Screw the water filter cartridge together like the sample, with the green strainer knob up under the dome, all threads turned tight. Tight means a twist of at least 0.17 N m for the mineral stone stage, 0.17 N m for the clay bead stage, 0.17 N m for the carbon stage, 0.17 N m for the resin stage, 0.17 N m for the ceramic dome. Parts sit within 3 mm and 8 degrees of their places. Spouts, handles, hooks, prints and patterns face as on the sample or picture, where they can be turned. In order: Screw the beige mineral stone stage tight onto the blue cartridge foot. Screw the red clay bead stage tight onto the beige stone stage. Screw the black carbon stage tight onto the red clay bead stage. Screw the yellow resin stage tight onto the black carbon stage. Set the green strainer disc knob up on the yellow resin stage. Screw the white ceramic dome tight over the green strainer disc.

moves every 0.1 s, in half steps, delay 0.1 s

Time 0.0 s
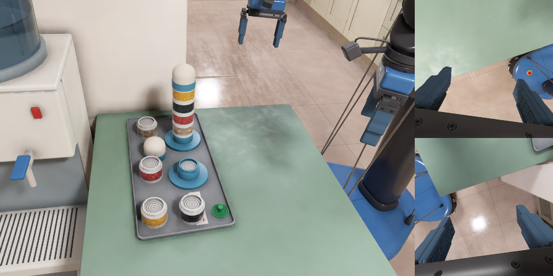C539 R542606490494600494400494496094e614566532 L582598383492600497536506593094e648567428

hold
B501503495
B505512483
B511523467
B516533453
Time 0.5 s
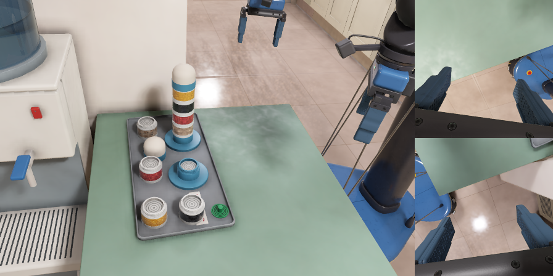C539 R542606493494600493400494499094e614566532 L578598384492600497540506592094e646567426

B520540442
B522544435
B523545433
B522544435
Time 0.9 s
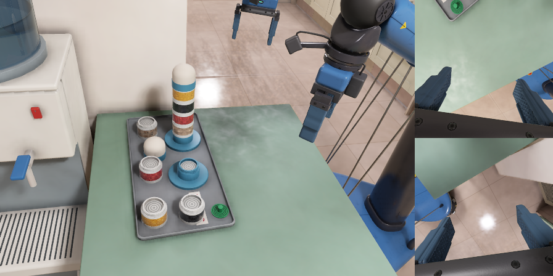C539 R538606497493600495402494518094e616566524 L553599383492600499556506583094e630567415

B520539442
B516531452
B511522466
B505512482
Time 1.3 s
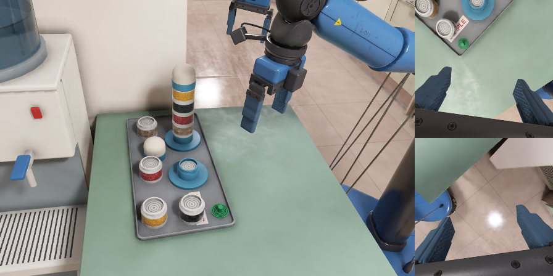C539 R534606502492600496406494534094e616566515 L530599388492600500569506572094e610567405

hold
B500499499
B500500498
B501503496
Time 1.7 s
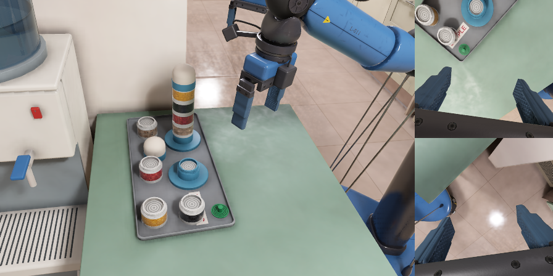C539 R535606504492600496407494536094e617566514 L529598390491600500570506571094e607567405

B502505495
B503505494
B502505493
B502506492
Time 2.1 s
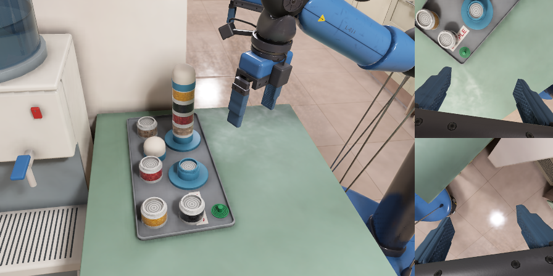C539 R534606504492600497407494537094e616566514 L526599390492600500571506570094e605567404

B503507491
B503507490
R500500500 B503507490
B503507489
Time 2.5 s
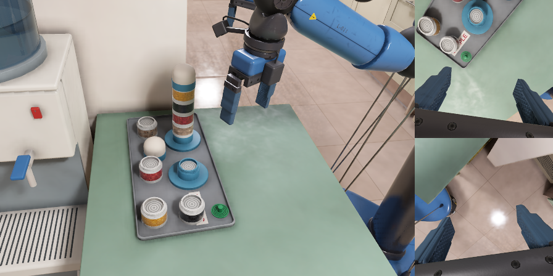C539 R534606506492600497409494540094e616566512 L522598392491600500574506567094e601567403

B504508488
B504509487
B504509487
B504509486
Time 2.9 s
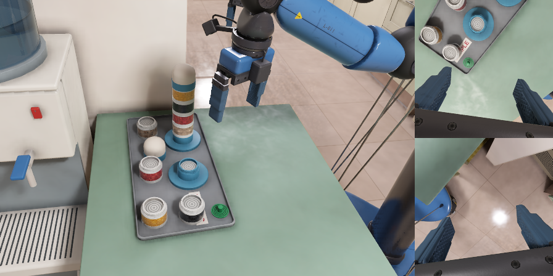C539 R533606507492600497410494544094e616566510 L517599393492600501576506564094e597567402

B504510486
B504510486
B505510486
B505509486
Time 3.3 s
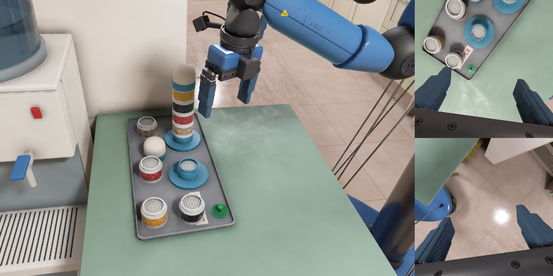C539 R533606509492600497412494547094e616566509 L512598396492600501579506561094e593567401

B504509487
B504509487
B504509487
B504509487
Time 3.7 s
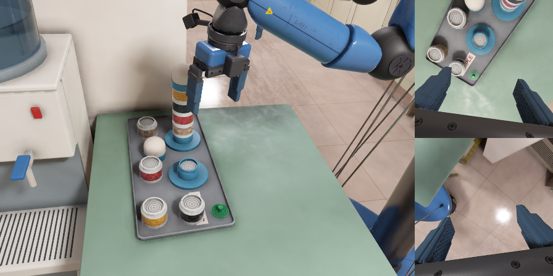C539 R533606510492600498414494551094e615566507 L507598398492600501581506558094e588567400

B503508488
B503508489
B503507490
B503507490
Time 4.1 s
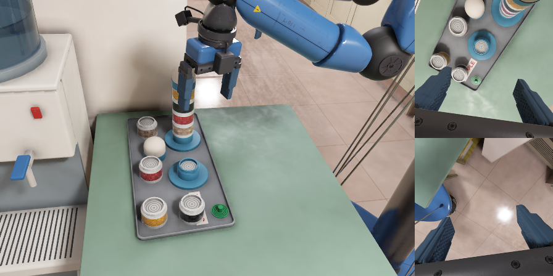C539 R533606511492600498416494554094e615566505 L503598400492600502583506555094e584567399

B503506491
B503505492
B502504494
B502504495
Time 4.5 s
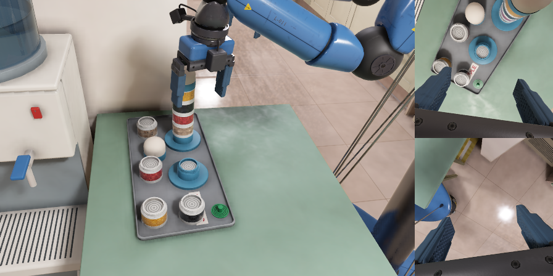C539 R532606513491600498418494557094e615566504 L500599403492600502585506553094e580567399

B501503495
B501502496
hold
B500501500
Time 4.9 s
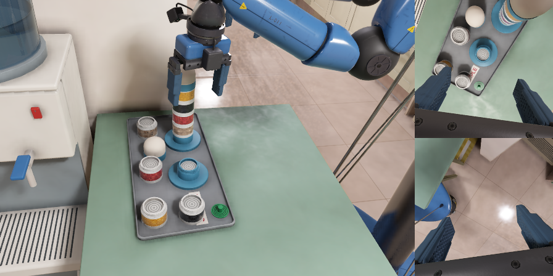C539 R532606513491600498418494557094e615566503 L499598403492600502585506552094e579567399

hold
hold
hold
hold
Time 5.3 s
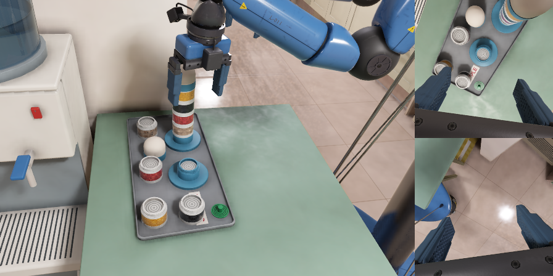C539 R532606513491600498418494557094e615566503 L499598403492600502585506552094e578567399

hold
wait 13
L492496513506512498476
L480492527512526497500
L459486548516534499500
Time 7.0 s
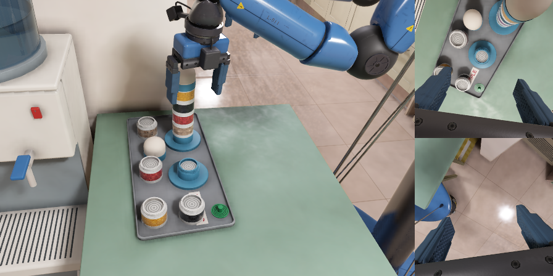C539 R533606513491600498418494557094e615566503 L497598405493600506589504546094e577567399

L445482566519536500500
L438478576522538500500
L434478579522538500500
L434478579521536503500
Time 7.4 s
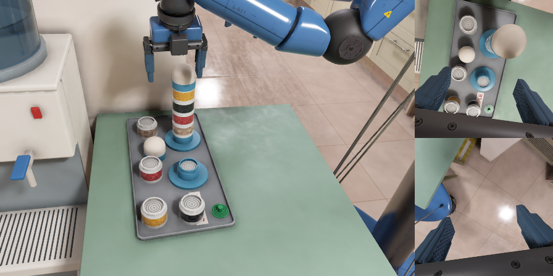C539 R532606513491600498418494557094e615566503 L483594422499597524599497516089e561558402

L434480579520534506500
L436496575515524505500
L441518567508510505500
L461552542
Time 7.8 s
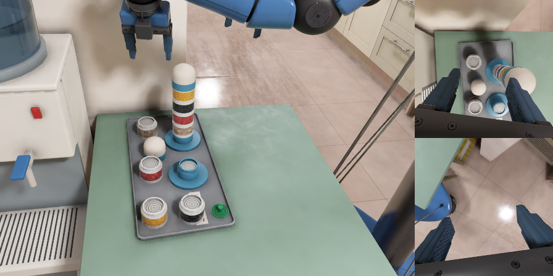C539 R532606513491600498418494557094e615566503 L469593438501594534600499497070e547546407

L483580518501500502500
L495580503
L499564498
L501544497
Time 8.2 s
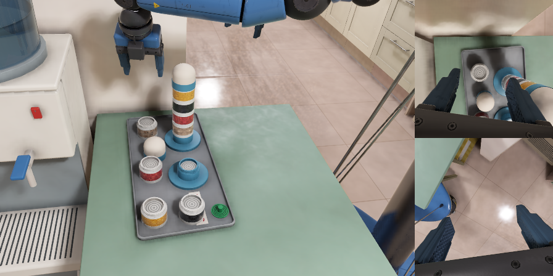C539 R532606513491600498418494557094e615566503 L466608441501594534600500497070e544544408

L502528499
L502512499
hold
hold
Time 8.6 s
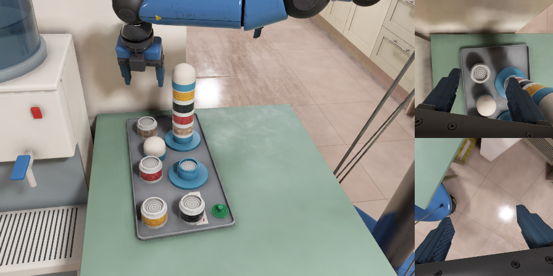C539 R532606513491600498418494557094e615566503 L467613441501594534600500497070e544543408

hold
hold
R500508500e500508500 L500508500e498506501
R500522500e500524500 L500524500e498522501
R500538500e500538500 L500538500e500536500
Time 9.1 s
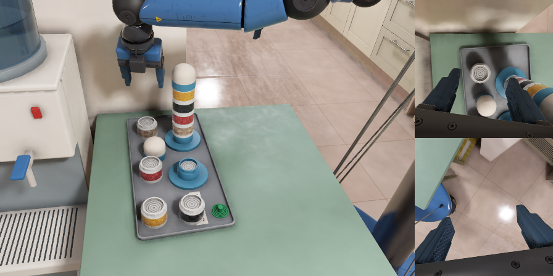C539 R532608513491600498418494557094e615567503 L467615441501594534600500497070e544544408

R500548500e502542499 L500546500e498540501
R500550500e503542501 L500548500e496536501
R500542500e502540499 L500542500e498536501
R502536499e500538500 L500536500e500538500
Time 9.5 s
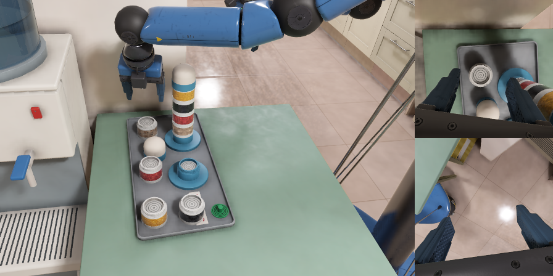C539 R532620513491600498418494557094e615577503 L467626441501594534600500497070e543554408

R502536499e500538500 L500536500e500538500
R502536499e500540500 L500536500e500538500
R500538500e500540500 L500538500e500540500
R500536500e498540501 L500534500e500540500
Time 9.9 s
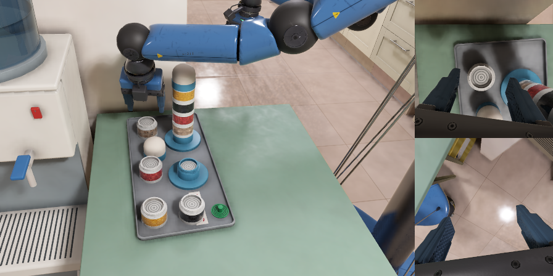C539 R532628513491600498418494557094e615586503 L467635441501594534600500497070e543562408

R501524502e498538501 L500524500e503542501
R501508502e498522501 L500510500e503526501
R500500500
hold
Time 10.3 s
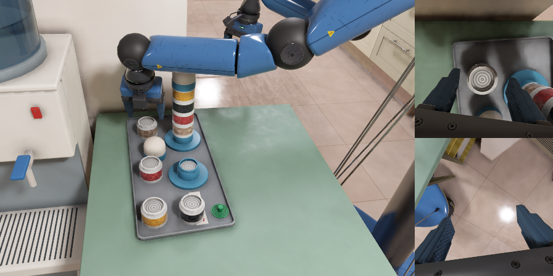C539 R532631513491600498418494557094e615591503 L466638441501594534600500497070e544568408

hold
hold
L500502500514486503500
L498504501528470503500
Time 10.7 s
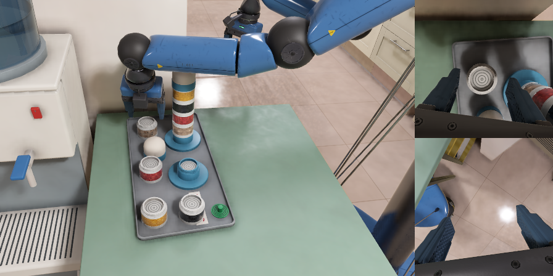C539 R532631513491600498418494557094e614591503 L466638441500593536600501499070e544568408

L500504500533466503500
L498500501533470503500
L500500500521482503500
hold
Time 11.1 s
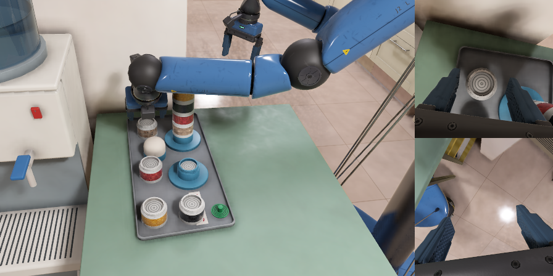C539 R532631513491600498418494557094e615591503 L466638441487582556597500523070e552577402

L499500503500498500500
hold
L500500500
L501502497
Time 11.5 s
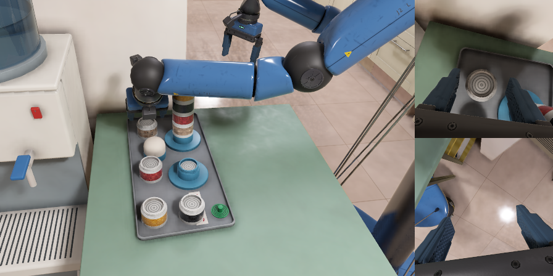C539 R532631513491600498418494557094e615591503 L466639441486582555597500524070e553577402

L500514500
L499530503
L499540503
L500542500
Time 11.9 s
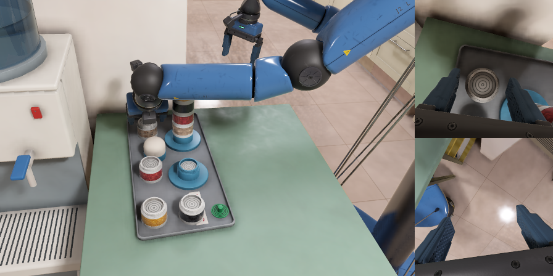C539 R532631513491600498418494557094e615591503 L466643442486582556597500524070e552576402

L502534499
L502522499
hold
L500500500
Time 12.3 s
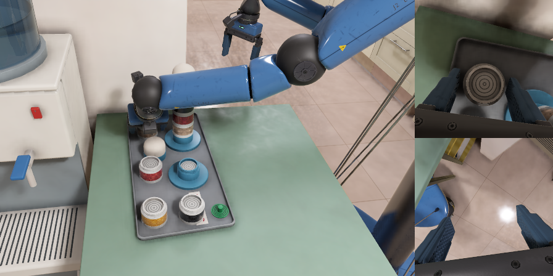C539 R532631513491600498418494557094e615591503 L466650442487582556597500524070e549574403

L500500500500500500460
L500500500500500500460
L500498500500500500460
hold
